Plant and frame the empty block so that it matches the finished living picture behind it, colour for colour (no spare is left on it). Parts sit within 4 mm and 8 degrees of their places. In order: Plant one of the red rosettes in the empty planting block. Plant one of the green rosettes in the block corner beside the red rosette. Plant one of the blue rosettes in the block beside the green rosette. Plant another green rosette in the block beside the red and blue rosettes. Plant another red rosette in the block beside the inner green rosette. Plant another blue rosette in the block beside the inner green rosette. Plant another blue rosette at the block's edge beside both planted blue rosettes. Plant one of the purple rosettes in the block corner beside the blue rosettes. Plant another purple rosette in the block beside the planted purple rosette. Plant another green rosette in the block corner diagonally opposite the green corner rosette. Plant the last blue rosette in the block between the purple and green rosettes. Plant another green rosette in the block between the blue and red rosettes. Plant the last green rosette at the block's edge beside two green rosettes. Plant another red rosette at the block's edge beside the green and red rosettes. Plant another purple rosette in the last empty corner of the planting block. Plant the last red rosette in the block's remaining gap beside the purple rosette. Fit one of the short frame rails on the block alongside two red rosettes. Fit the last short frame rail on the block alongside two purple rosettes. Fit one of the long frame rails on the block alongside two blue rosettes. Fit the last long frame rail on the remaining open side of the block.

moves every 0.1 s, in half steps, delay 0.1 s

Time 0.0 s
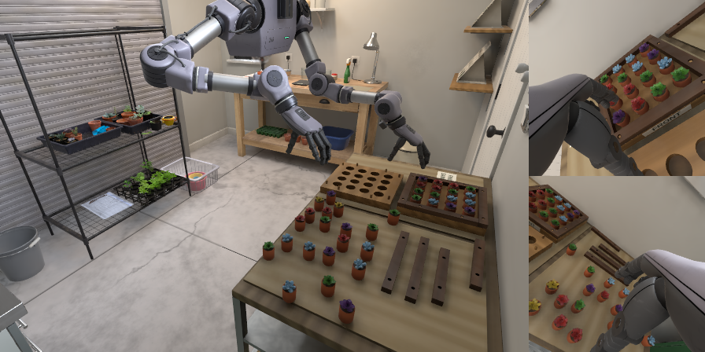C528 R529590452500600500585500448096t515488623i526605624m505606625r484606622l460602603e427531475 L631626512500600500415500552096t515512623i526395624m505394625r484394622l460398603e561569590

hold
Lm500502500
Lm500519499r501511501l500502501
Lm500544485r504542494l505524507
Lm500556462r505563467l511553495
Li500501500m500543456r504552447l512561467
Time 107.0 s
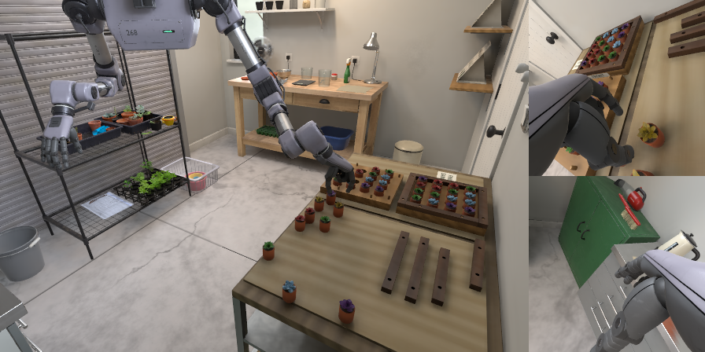C528 R336603485500600500506500400096t515488623i526605624m505606625r484606622l460602603e334558590 L557633469500600500401500484029t515484624i523424626m505456574r489460566l473462559e499566538

L452508417500512500500
L452508419500510500500
L461508435499508498500
L471506452497506499500
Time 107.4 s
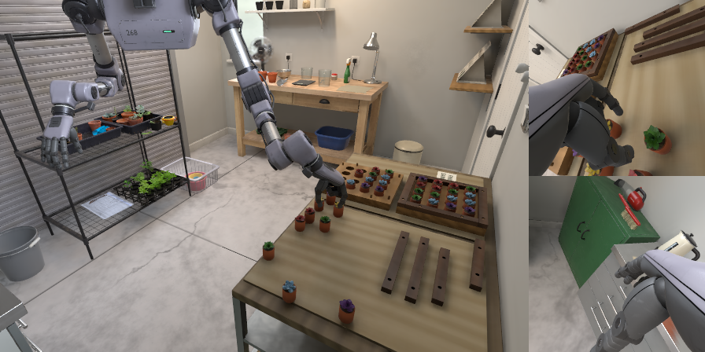C528 R336603485500600500506500400096t515488623i526605624m505606625r484606622l460602603e334558590 L547634452500600501400500492029t515484624i523424626m505456574r489460566l473462559e490567523

L485504474498504501500
L496500491
hold
hold
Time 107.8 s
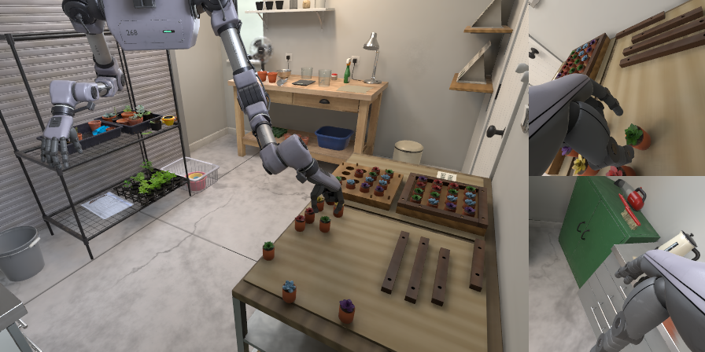C528 R336603485500600500506500400096t515488623i526605624m505606625r484606622l460602603e334558590 L545635449500600500400500494029t515484624i523424626m505456574r489460566l473462559e488566520

L500520500
L500540500t500498500i500502500
L498548501t500495500i499505500
L499540503t500492500i499508500
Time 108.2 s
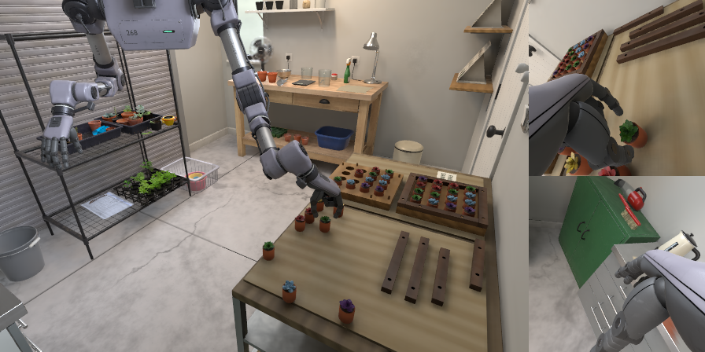C528 R336603485500600500506500400096t515488623i526605624m505606625r484606622l460602603e334558590 L545642449500600500400500494026t515482624i523426626m505456574r489460566l473462559e487566517

L498524501t500489500i499510500
Lt501497500i500503500
Lt500502500i500501500
L501502502t501498499i500505498r500500499
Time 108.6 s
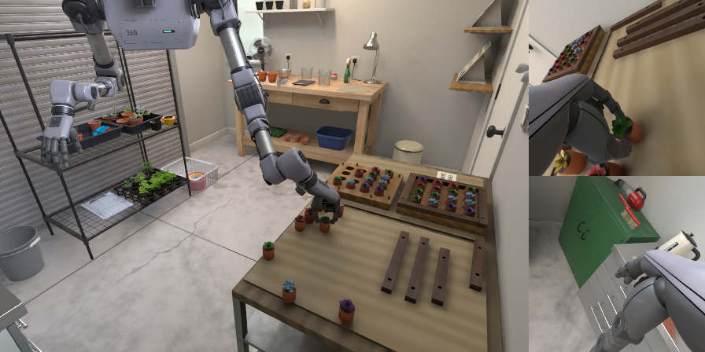C528 R336603485500600500506500400096t515488623i526605624m505606625r484606622l460602603e334558590 L545645449500600500400500494019t515477624i522431626m505456574r489460566l473462559e486565515

Lt500492499i499509498m500500497r500500497l500500498
L500500500t501489498i499511497
L500496500m500500497r500500497l500500497
L500474500t502489498i499511497m500500497r500500497
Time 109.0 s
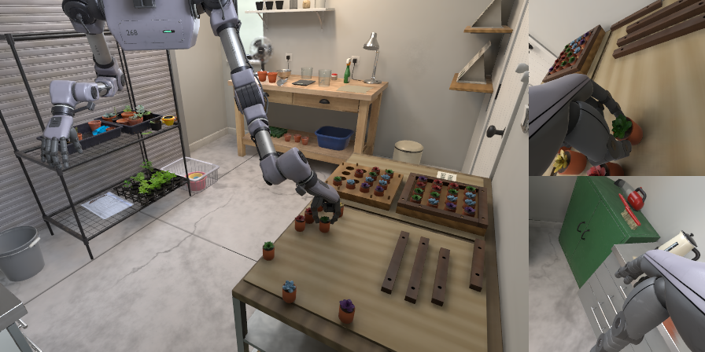C528 R336603485500600500506500400096t515488623i526605624m505606625r484606622l460602603e334558590 L545645449500600500400500494016t514476624i522433625m505456571r489460563l473462557e486565515

L501448502m500500497l500500498
L506426508m500500497r500500497l500500498
L513416522500498500500t502490498i499510498m500500497r500499497l500500498
L531438549502494499500t502489497i499511497m500500497l500499498
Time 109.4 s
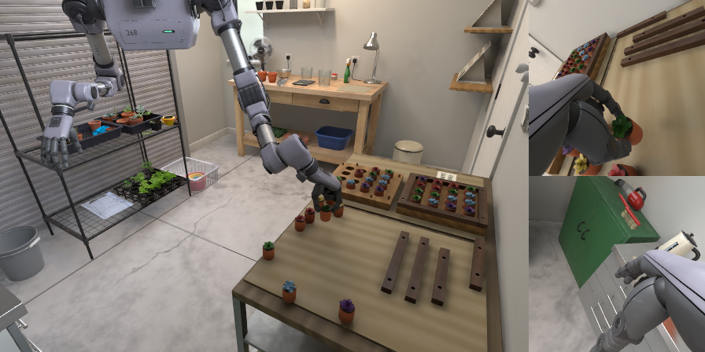C528 R336603485500600500506500400096t515488623i526605624m505606625r484606622l460602603e334558590 L547630451500600499400500493016t514476624i522434625m505456567r489460559l473462555e490567525

L547472575502492499500t502489498m500500497r500499497l500499498
L556494590500490500500m500500497l500499498
L557502592501490502500r500499498l500499498
L554504589501490502500t502492498i499507498m500499498
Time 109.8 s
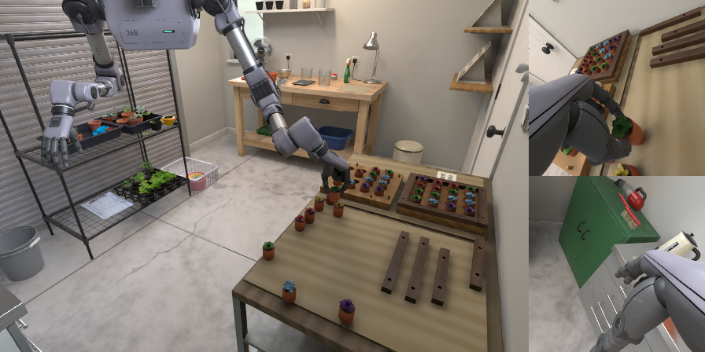C528 R336603485500600500506500400096t515488623i526605624m505606625r484606622l460602603e334558590 L558627469500600500401500487016t514476624i522434625m505456564r488458557l473461552e502565541

L555504591500490500500t502495499i500504499m500499500r500499500
L556504593500490500500m500500502r500500502l500500501
L555504587500490500500
L556504590500490500500m500501502r500501502l500500502
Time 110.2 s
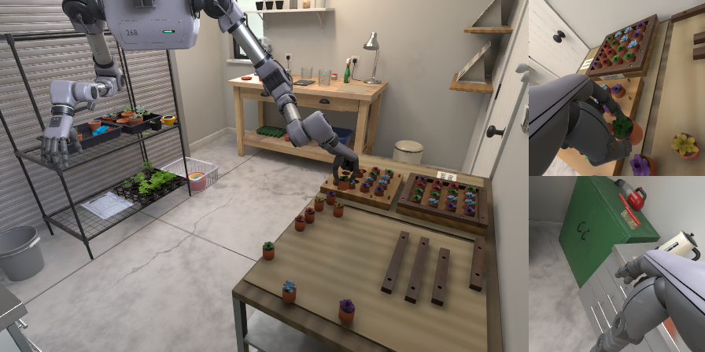C528 R336603485500600500506500400096t515488623i526605624m505606625r484606622l460602603e334558590 L570628489500600500402500479017t515477624i522433625m505456565r488458558l472461552e514556557

L554502589500490500500
L553502588500490500500
L554504585502490499500i500506499m500500501
L544504570502492499500
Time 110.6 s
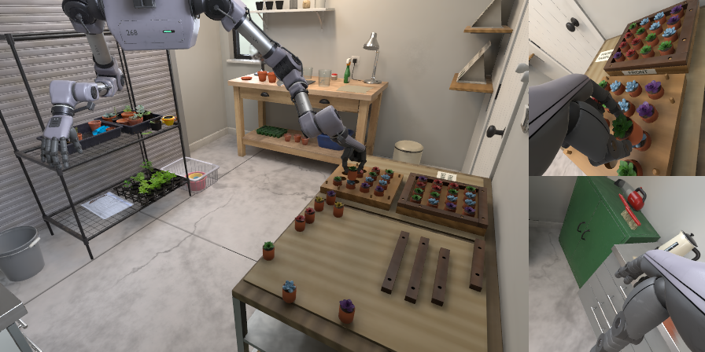C528 R336603485500600500506500400096t515488623i526605624m505606625r484606622l460602603e334558590 L582629509500600500404500471017t515477624i522433626m505456566r488459559l472461554e523545568

L529502548500494500500
L515500526t501494499
Lm500500499
Ll500500499
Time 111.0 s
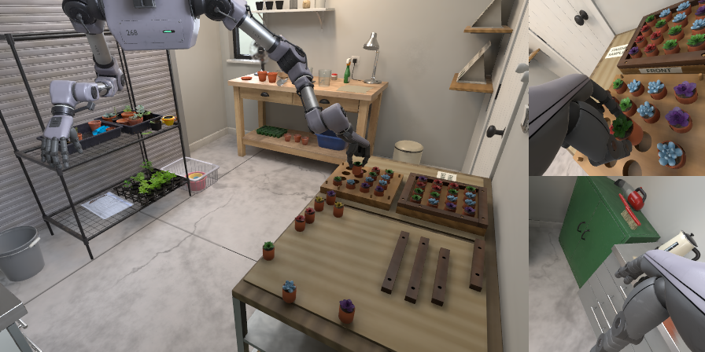C528 R336603485500600500506500400096t515488623i526605624m505606625r484606622l460602603e334558590 L586629515500600500405500469017t515476624i522433626m505456566r488459559l472461554e526540571

hold
L500504500
L499520503
L497538504
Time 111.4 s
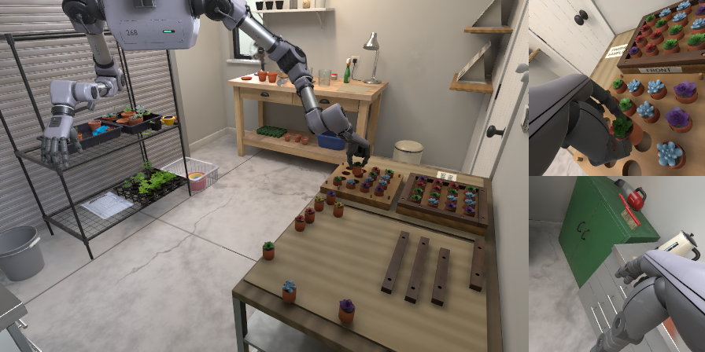C528 R336603485500600500506500400096t515488623i526605624m505606625r484606622l460602603e334558590 L586631516500600500405500469017t515476624i522433626m505456566r488459559l472461553e524543570

L497546504
L498546501
L500542500t500492499i499508498m500499499r500499499
L497534499i499509498r500499498l500500499
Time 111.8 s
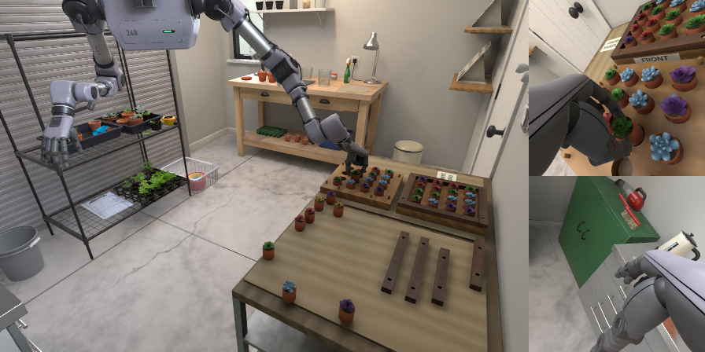C528 R336603485500600500506500400096t515488623i526605624m505606625r484606622l460602603e334558590 L585641516500600500405500469017t515476624i522433626m505456565r488458558l472461553e518551565

L500518500t501491498i499510497m500499498l500499499
L500506500t502493499i500508498
Lt502496499i500504499
Lt502495499m500501501r500500501l500501501
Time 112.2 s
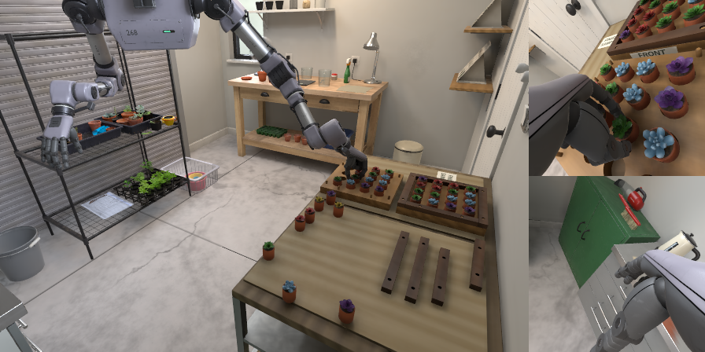C528 R336603485500600500506500400096t515488623i526605624m505606625r484606622l460602603e334558590 L585643516500600500405500469017t514477624i522434626m505455563r488458557l472460552e516553563

Lt501496499i500503499
L500502500t500499500i500502500m500500501l500500501
Lt499500500i500501500m500499499r500500499l500499499
Lt500501500i500499500r500500499
Lt500501500
Lt500501500i500499500
Lt500503500i500497500
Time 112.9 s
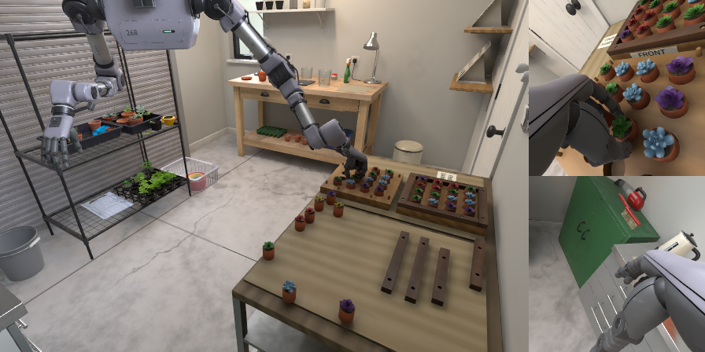C528 R336603485500600500506500400096t515488623i526605624m505606625r484606622l460602603e334558590 L585643516500600500405500469020t514478624i522431626m505455563r488458557l472460551e516553563

L500498500t501505500i501493500m500501503r500501503l500501502
L501478502t501504500m500501506r500501505l500501504
L499452498t501499500i500499500r500502506l500501504
L486438480500504500500t500501500i500498500m500500506r500501505l500501504
L466438459500510500500t500502500i500498500m500500505r500501504l500501504
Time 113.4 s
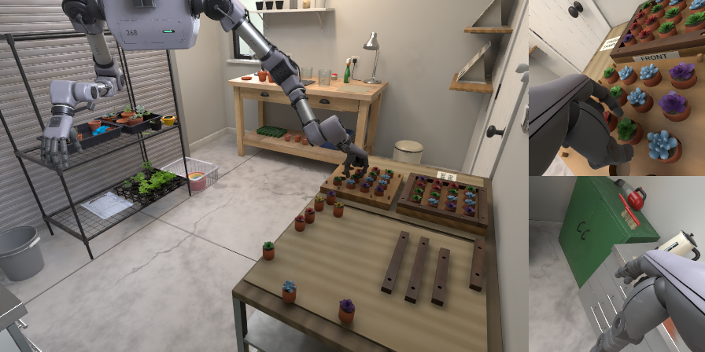C528 R336603485500600500506500400096t515488623i526605624m505606625r484606622l460602603e334558590 L585636515501600500405501469025t515481624i523426626m505456569r489459562l473461555e521547568

L447462439501514502500r500500503l500501503
L436490427501516502500m500500503l500501502
L427504418499518503500r500500501
L428506420500520500500
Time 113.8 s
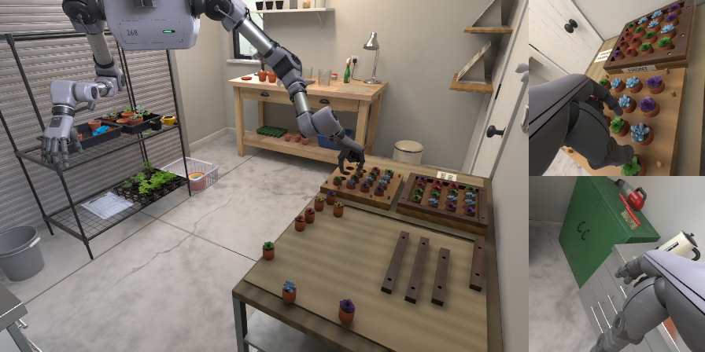C528 R336603485500600500506500400096t515488623i526605624m505606625r484606622l460602603e334558590 L573630501500600500402500480029t515484624i523424626m505456574r489460566l473462559e517552566

L434506421500518500500
L430506419498518501500
L431504421500518500500
L429506421500520500500
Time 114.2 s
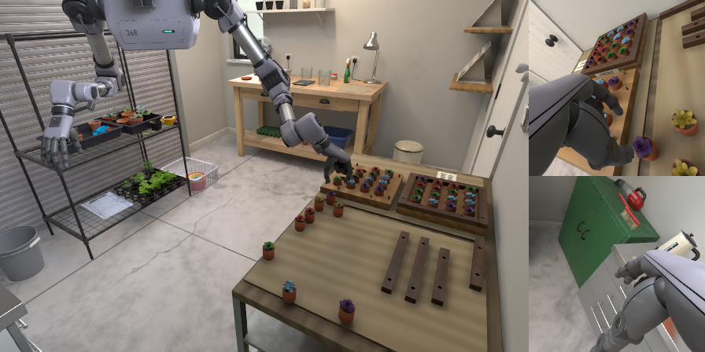C528 R336603485500600500506500400096t515488623i526605624m505606625r484606622l460602603e334558590 L558631484500600500400500494029t515484624i523424626m505456574r489460566l473462559e504563556

L431506421498518501500
L431506421500518500500
L430506419500518500500
L430506419498518501500
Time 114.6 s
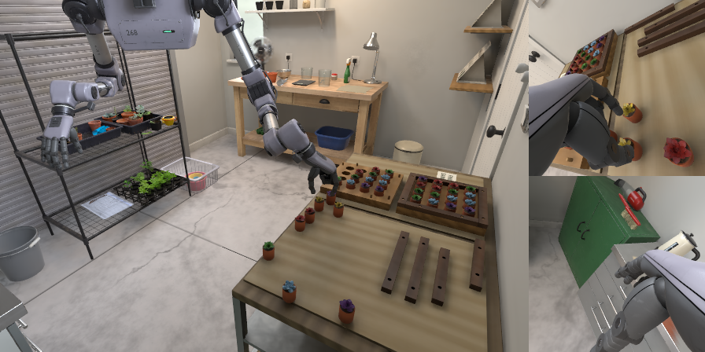C528 R336603485500600500506500400096t515488623i526605624m505606625r484606622l460602603e334558590 L542632466500600501400500508029t515484624i523424626m505456574r489460566l473462559e490570544

L434504421498520501500
L431504421500520500500
L431506421500518500500
L432506422500518500500
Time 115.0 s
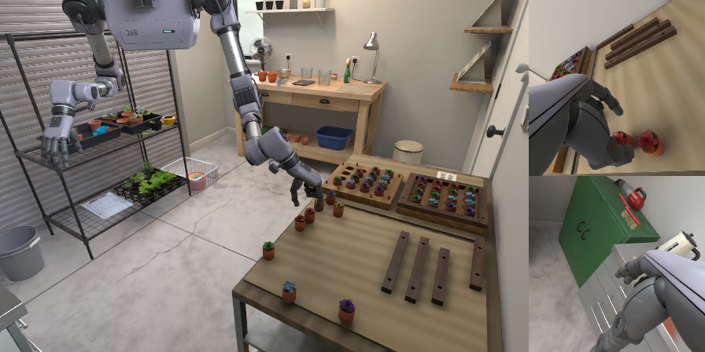C528 R336603485500600500506500400096t515488623i526605624m505606625r484606622l460602603e334558590 L527633448500600501403500523029t515484624i523424626m505456574r489460566l473462559e478572530

L432504422500518500500
L431504421498518501500
L432504422498518501500
L434504426500518500500
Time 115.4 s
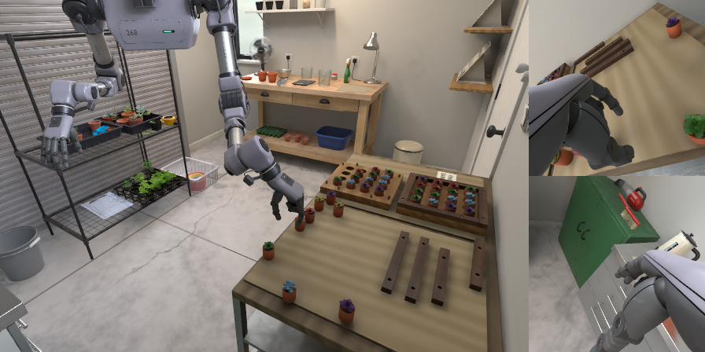C528 R336603485500600500506500400096t515488623i526605624m505606625r484606622l460602603e334558590 L512634431500600500407500536029t515484624i523424626m505456574r489460566l473462559e467569516

L446504437500514500500
L461502454498510501500
L480502479
hold
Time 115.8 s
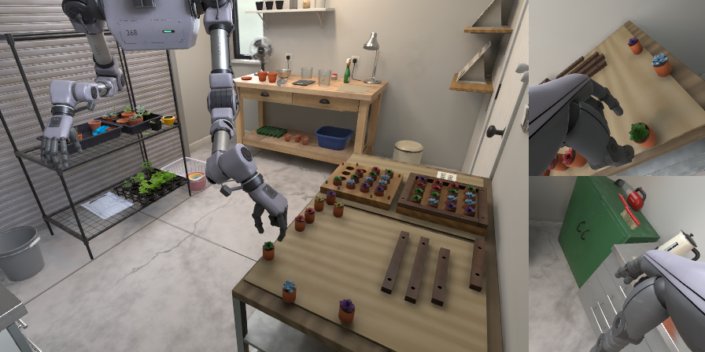C528 R336603485500600500506500400096t515488623i526605624m505606625r484606622l460602603e334558590 L501635419500600500411500545029t515484624i523424626m505456574r489460566l473462559e463566507

L500500500
hold
hold
hold
L500522500500502500500
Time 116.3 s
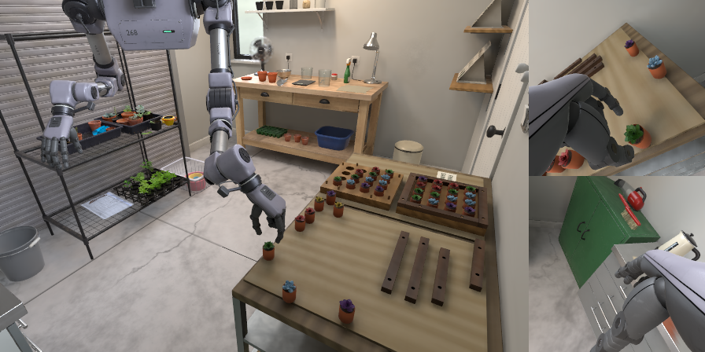C528 R336603485500600500506500400096t515488623i526605624m505606625r484606622l460602603e334558590 L501635419500600500410500545029t515484624i523424626m505456574r489460566l473462559e463566507

L502542499t500498500i500502500
L502546499t500495500i499505500
L501540497t500491500i499509500
L499526498t500489500i499505500
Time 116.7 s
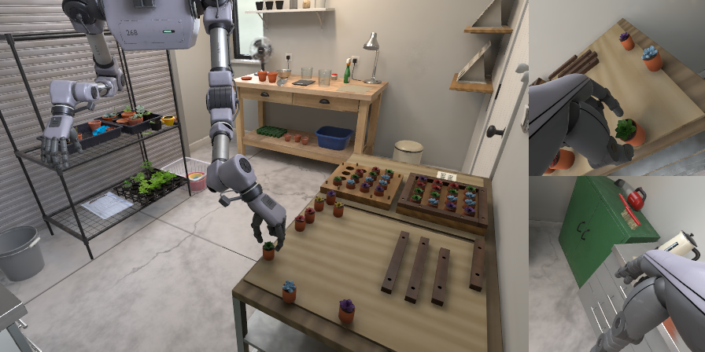C528 R336603485500600500506500400096t515488623i526605624m505606625r484606622l460602603e334558590 L501644418500600500411500545022t515480624i523428626m505456574r489460566l473462559e464563503

L500508500t500496500i499506500
Lt500501500i500502500
Lt501498499i500507498m500500499
Lt501492498i499510497m500500497r500500497l500500498
